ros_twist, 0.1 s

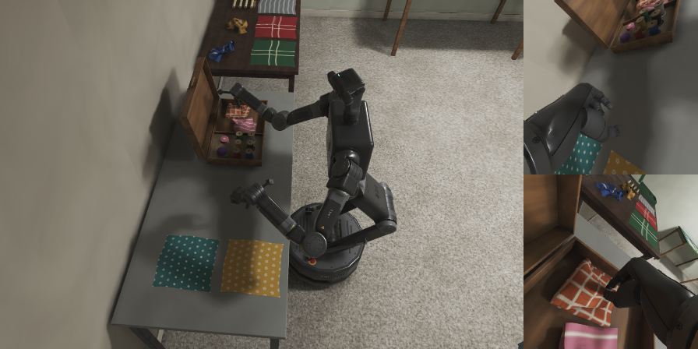R 566 -516 864, 0 0 -100, 0 -100 0, 0, tips 15 40 125, 16 53 126, 7 45 63, -10 43 56, -22 42 51. L 458 252 952, 0 0 -100, -71 71 0, 22, tips 15 -21 125, 15 -72 126, 7 -44 74, -10 -40 66, -21 -39 59. Base. Camera 288 1175 2336, 6 -62 -78, -100 -7 -2

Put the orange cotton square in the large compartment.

right_twist: {linear: {x: -0.046, y: -0.001, z: -0.008}, angular: {x: 0.00, y: 0.00, z: -0.11}}
right_gripper: {position: 0.000}
right_thumb: {thumb_x: 0.000, thumb_y: 0.000, thumb_z: 0.000}
right_index: {index_x: 0.000, index_y: 0.000, index_z: 0.000}
right_middle: {middle_x: 0.000, middle_y: 0.000, middle_z: 0.000}
right_ring: {ring_x: 0.000, ring_y: 0.000, ring_z: 0.000}
right_little: {little_x: 0.000, little_y: 0.000, little_z: 0.000}
left_twist: {linear: {x: 0.000, y: 0.000, z: 0.000}, angular: {x: 0.00, y: 0.00, z: 0.00}}
left_gripper: {position: 0.022}
left_thumb: {thumb_x: 0.000, thumb_y: 0.000, thumb_z: 0.000}
left_index: {index_x: 0.000, index_y: 0.000, index_z: 0.000}
left_middle: {middle_x: 0.000, middle_y: 0.000, middle_z: 0.000}
left_ring: {ring_x: 0.000, ring_y: 0.000, ring_z: 0.000}
left_little: {little_x: 0.000, little_y: 0.000, little_z: 0.000}
cmd_vel: {linear: {x: 0.000, y: 0.000}, angular: {z: 0.00}}
